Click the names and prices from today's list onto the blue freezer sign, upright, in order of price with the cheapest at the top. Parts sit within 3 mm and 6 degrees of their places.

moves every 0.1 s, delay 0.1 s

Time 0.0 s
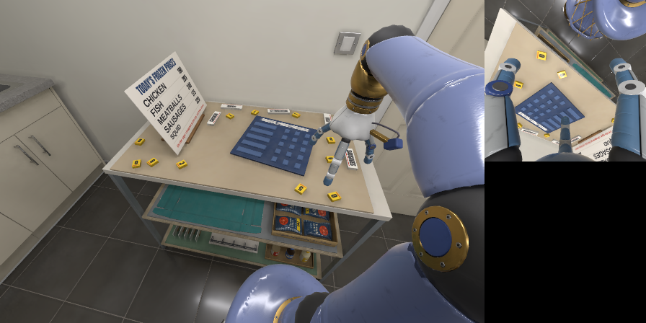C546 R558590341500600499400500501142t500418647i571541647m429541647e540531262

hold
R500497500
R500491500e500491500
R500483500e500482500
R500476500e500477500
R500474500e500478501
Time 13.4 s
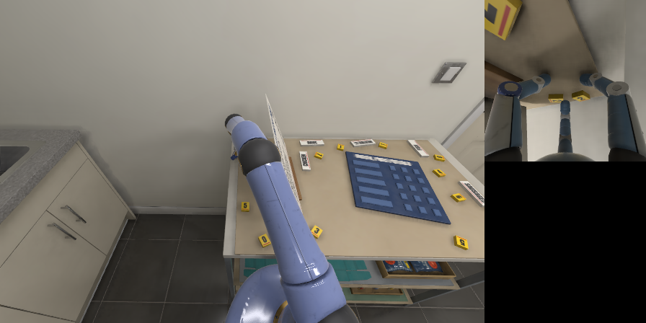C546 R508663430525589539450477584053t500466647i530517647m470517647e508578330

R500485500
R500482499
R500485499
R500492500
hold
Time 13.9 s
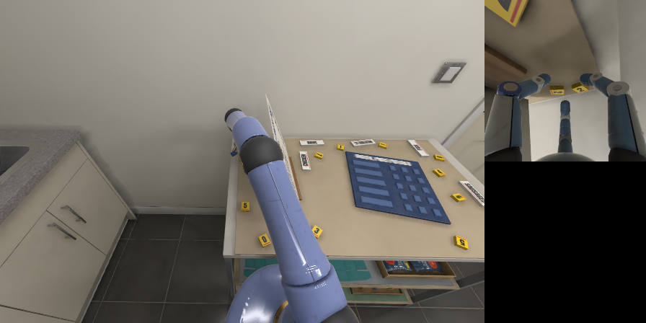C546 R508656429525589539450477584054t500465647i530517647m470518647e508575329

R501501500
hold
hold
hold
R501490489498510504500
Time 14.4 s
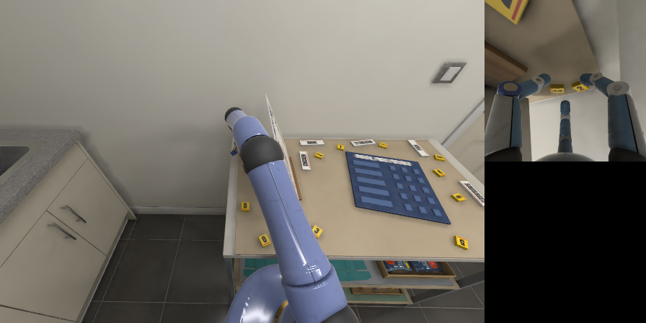C546 R508656429525589539450477584054t500465647i530517647m470518647e508575329

R502482476495521509500
R504484461493532513500
R505494453491539514500
R504505454490538511500
R504512462491532507500
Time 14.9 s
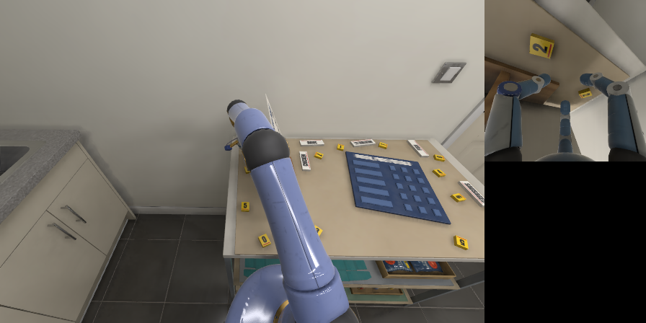C546 R509651412522596518500481598054t500465647i530517647m470518647e510568325

R502514475494522504500
R501512487496512502500
R501508495497505501500
hold
R500501500
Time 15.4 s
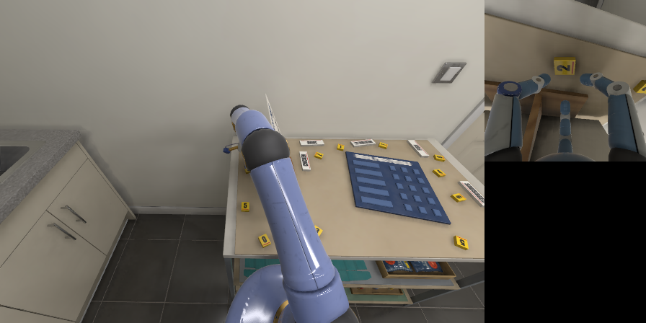C546 R510657402520598504529490595054t500465647i530517647m470518647e509567324

R499500500500500500500
hold
hold
R496503498500501500500
R493507497
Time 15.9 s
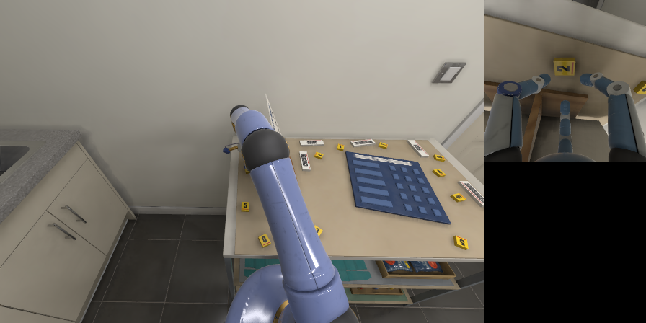C546 R510657403520598504529490595054t500465647i530517647m470518647e509567324

R495509498
R498509500
R500509500
R500509500t500503500i498499500m502498500
R500508500t500504499i496498499m504497499
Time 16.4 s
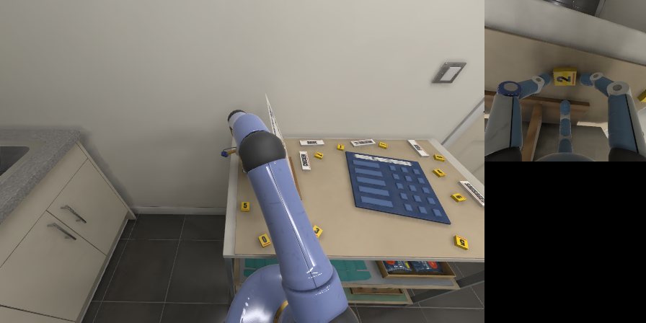C546 R508662402520598504530490595054t500465647i530517647m470518647e508569325

R500505500t500502500i498499500m502499500
Rt500503499i497498499m503498499
Rt500499500i500500501m500500501
Rt500502500i498499500m502499500
Rt500507500i494497500m506497500
Rt500503500i498499499m502499499
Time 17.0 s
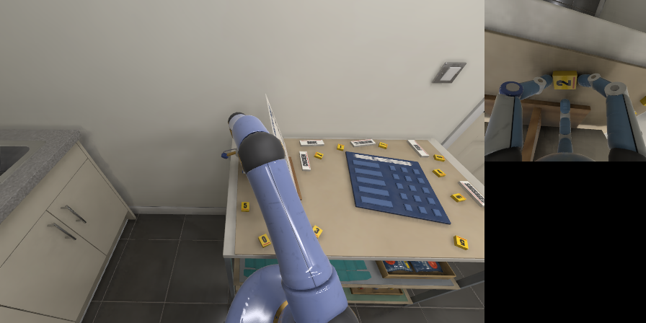C546 R508663402520598504530490595046t500469646i527515647m473515647e508570325

Rt500503499i494497498m506497498
Rt500505498i491494497m508495497
Rt500507497i490493496m510495496
Ri492493497m507496498
Rt500509497i493491497m505497499
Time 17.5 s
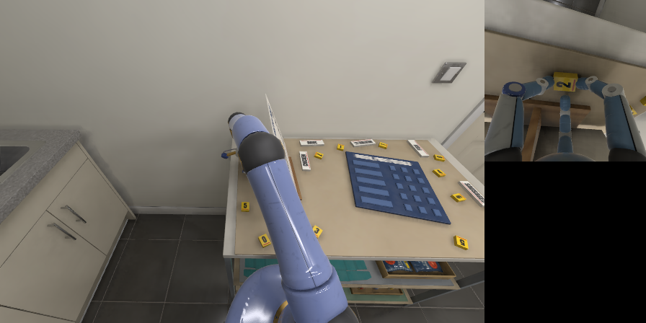C546 R508663402520598504530490595032t500473646i521515645m484509643e508570325

Ri494490497
hold
hold
R500492500
R500483499i494489497
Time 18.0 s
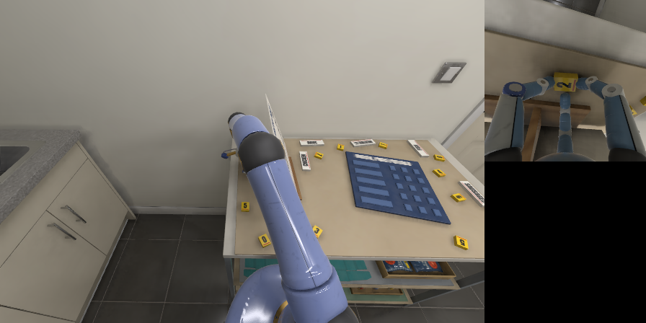C546 R508663402520598504530490595029t500473646i521515646m487507643e508570325

R501472498500503500500
R501462497500507501500
R500452493500510501500i493488496
R500444488499512501500
R499441482499514502500
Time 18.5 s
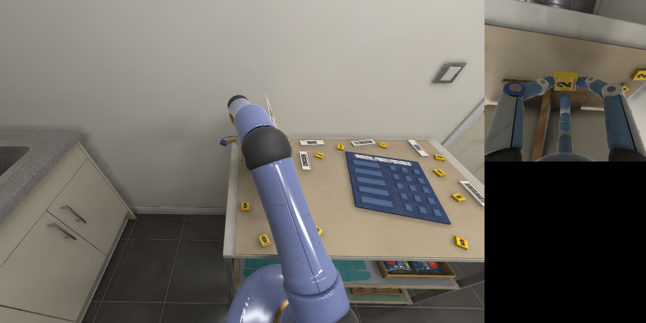C546 R508644400520598502540490591029t500473646i522515646m487507643e509564321

R499443476499515502500
R500445470500517502500
R501448465500518502500
R503452461499518502500
R504455457499519502500
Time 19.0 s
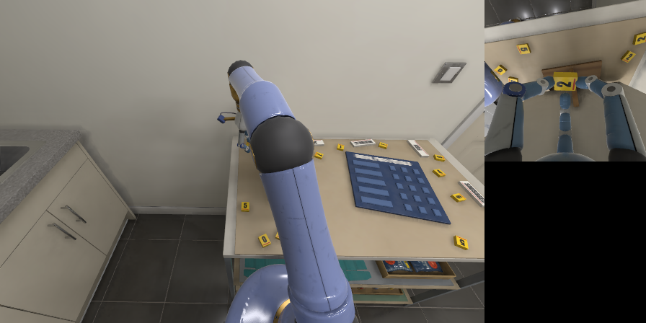C546 R508615385515599498565492576029t500473646i522514646m487507643e513550308

R505458454499520502500
R508460452500520502500
R511463450500520502500
R514466449500521502500
R517467450500521502500
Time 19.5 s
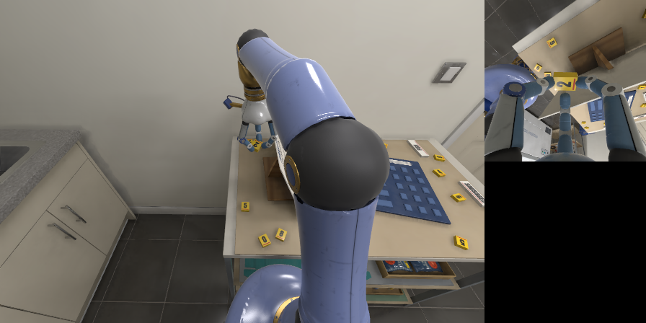C546 R512594360510599495587494548029t500473646i522514646m487507643e521536287

R522467453500521502500t500508498i493488496
R533466465500521502500
R542466480500521502500
R550471493501520501500
R556476498501520500500
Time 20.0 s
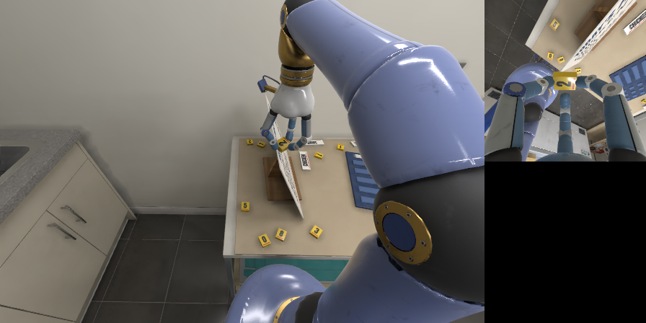C546 R527576343504600495599497512030t500472646i523513646m487507643e535531268

R560483498501520500500
R558491499501519500500
R547502513501518500500
R534511533502517500500
R524515549502516499500e483512554
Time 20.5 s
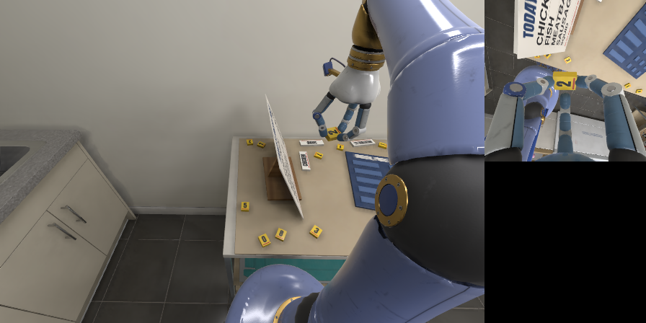C545 R555571346500600496597499478030t500472646i523513646m487507643e537531270

R519514556502515499500e485519563
R517513559502514499500
R518513557502513499500
R517511546502510499500
R514508534502506500500
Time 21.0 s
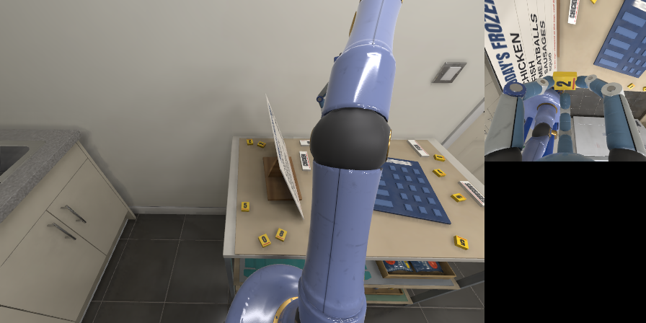C546 R566578374500600498588499453030t500472646i523513646m487507643e534542302

R508504518502503500500
hold
hold
hold
hold
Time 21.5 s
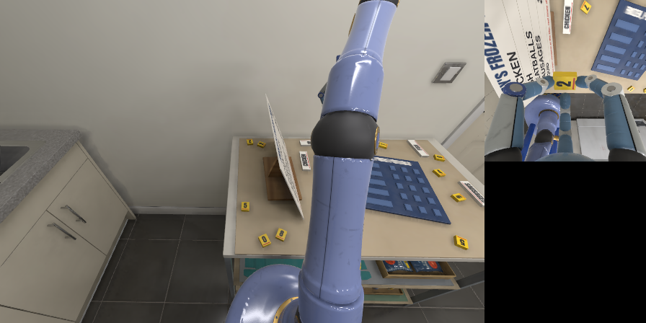C546 R569579380500600500586500449030t500472646i523513646m487507643e538549312

hold
B500497500
B501486499
B501471498
B502460498
B502456498
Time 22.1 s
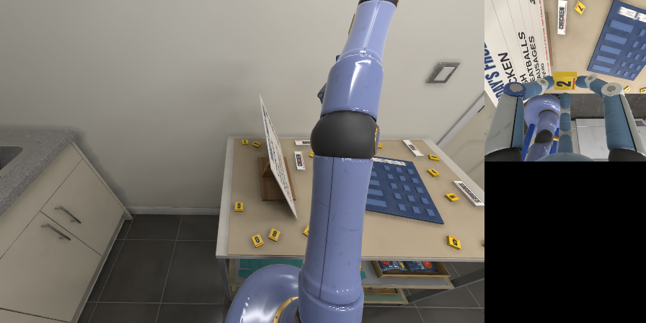C546 R569579380500600500586500450030t500472646i523513646m487507643e536549312

B502459498
Rt499508497i494489496 B501467498
B501479499
hold
hold
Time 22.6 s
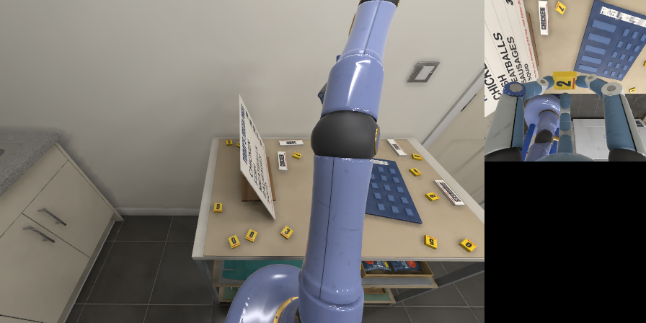C546 R568580380500600500586500449030t500472646i524513646m487507643e537549312

hold
hold
hold
hold
hold
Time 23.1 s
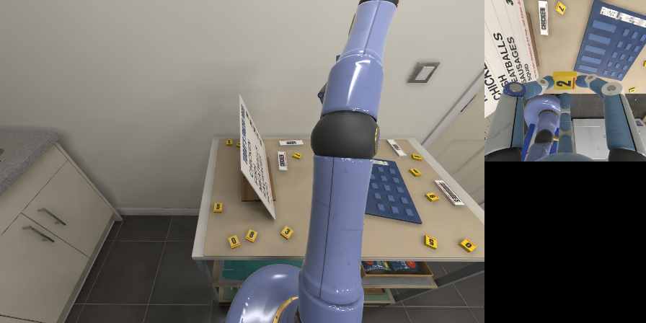C546 R569579380500600500586500450030t500472646i524513647m487507643e538549312

hold
R511511497499505500500
R523522495499511500500
R534530493498518500500
R540533491497523500500
R543534490497526501500
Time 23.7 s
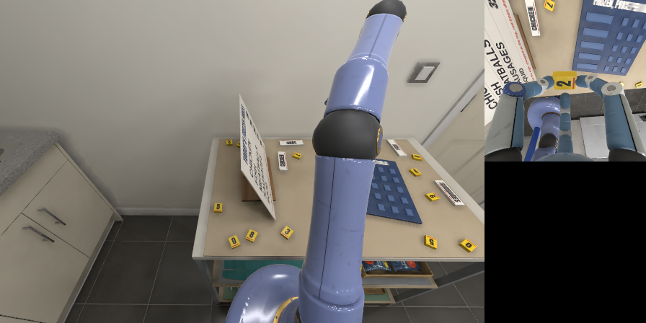C546 R577587378500600498578499437030t500472646i524513647m487507643e539548312

R545533489497529501500
R546532488497531501500i492490496
R546532489497532501500
R545533489498533502500
R544534489498533502500
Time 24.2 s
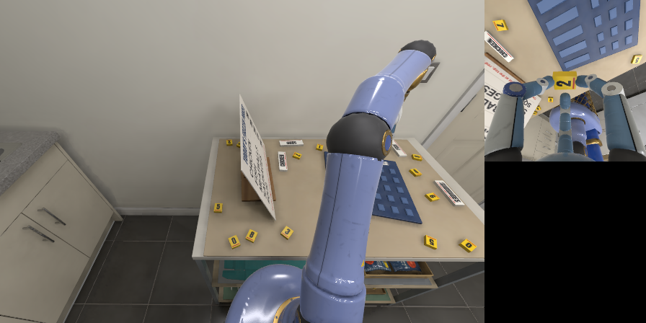C546 R600605372494600493534495406030t500472646i524513647m487507643e549555318

R542536489498533503500
R540539490498533503500
R536543491499532503500
R531546492500531503500
R525549494500529503500
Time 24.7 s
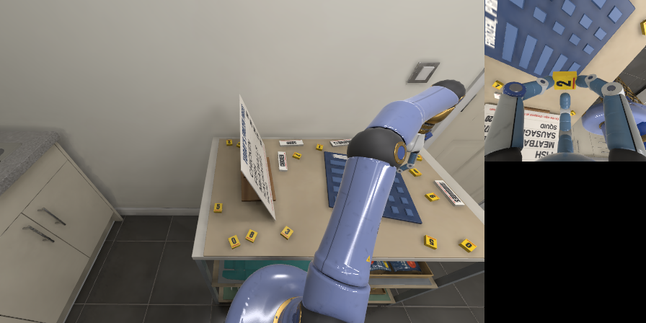C546 R621626366485599495475491404030t500472646i524513647m487507643e564566323

R519551495500526503500e512522508
R512547497501521502500
R506540498501516501500
R503527499501510500500
R501516500500505500500
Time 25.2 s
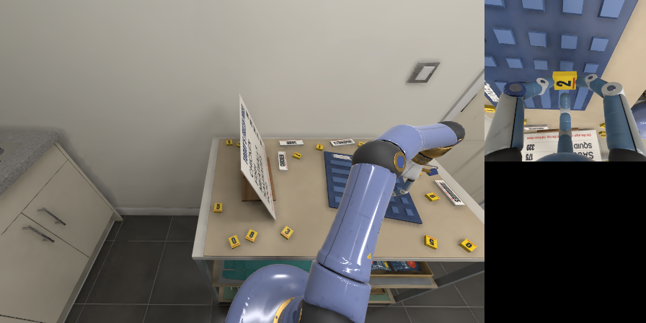C546 R630650364479598503437489423030t500472646i524513647m487507643e571577326

R499507500500502500500
R499503500
hold
hold
R498503499501502500500
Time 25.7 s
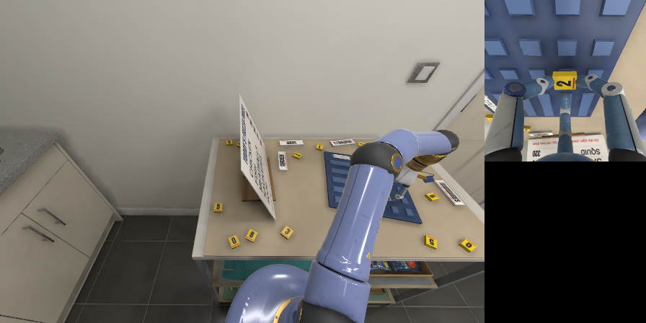C546 R630655364479598504433489427030t500472646i524513647m487507643e571578327

R496507498501503501500
R497508499
R499508499
R500506500
R500505500
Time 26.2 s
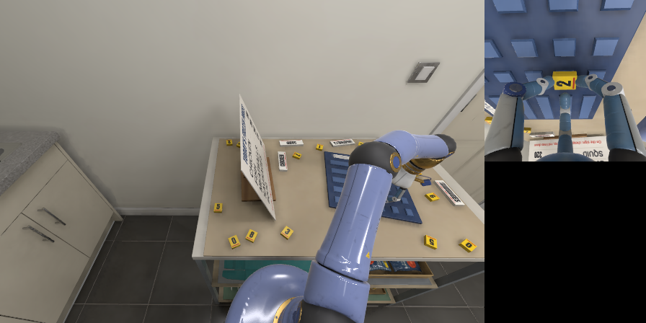C546 R629658364478597505431489428030t500472646i524513647m487507643e570578327

R500504500
R500504500t499509497i491491496
R500504500
R500504500
R499504500
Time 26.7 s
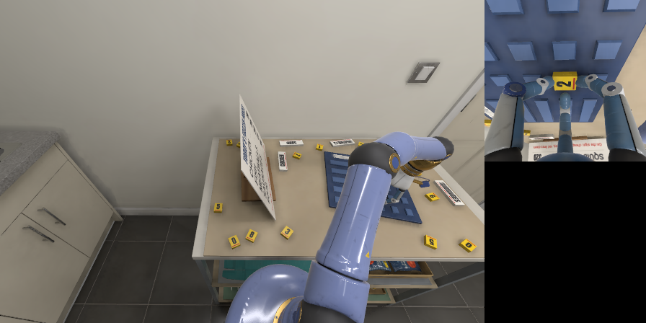C546 R629660364479598505431489428030t500473646i523513646m487507643e571579328

R499504500500500501500
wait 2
R499502500t499507498i494491497m499501500
R499501500t500505498i495494498
Rt500502499i498498499
R499501500t500499500i500501500
Rt500499500i501500500
Rt500498500i502501500m499501500
Rt500498500i502501500m498501500
Rt500497500i503501500m497501500
Rt500497500i503501500
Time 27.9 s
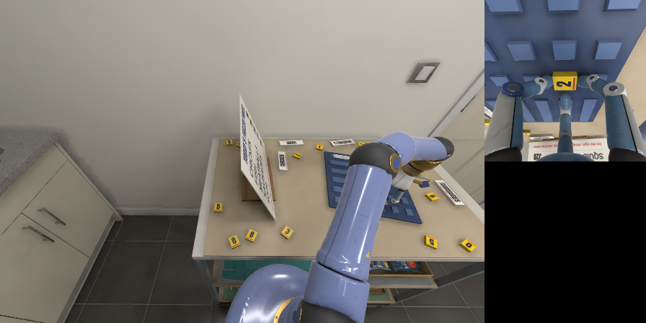C546 R629660364478597505431489428034t500470646i525515646m486509643e571579328

R500499500t500497500i503501500
R500493500t500497501i503501501
R500484500t500496501i504502501m495503502
R498472499501497500500m489507503
R496461498501493499500t500499500m488507503
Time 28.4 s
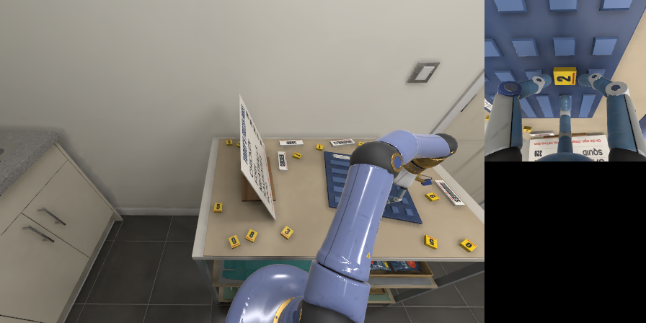C546 R629656364478597506432489428043t500466646i529517647m481510644e571578327

R489451497502490499500
R482444496503488499500m495503501
R474443494503486499500m497502501e475468487
R467445493503485499500
R461450492503484499500
